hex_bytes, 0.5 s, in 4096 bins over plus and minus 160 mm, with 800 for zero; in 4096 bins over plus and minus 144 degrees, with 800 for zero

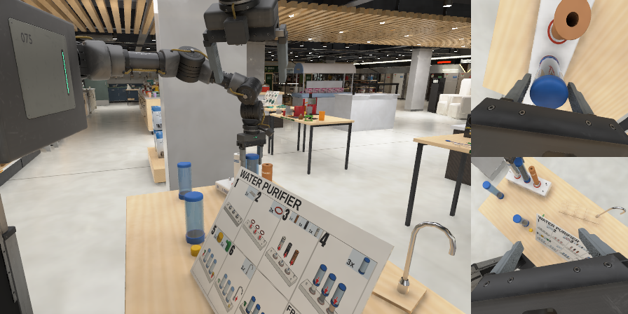R 26 -7 554, 15 86 48, 95 0 -30, 110. L 61 319 1102, 0 100 0, -81 0 -58, 70. Base. Camera 480, 0 26 97, 100 0 0

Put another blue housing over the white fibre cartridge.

8008008008008008000006FA80E59B8018007B6505800800800
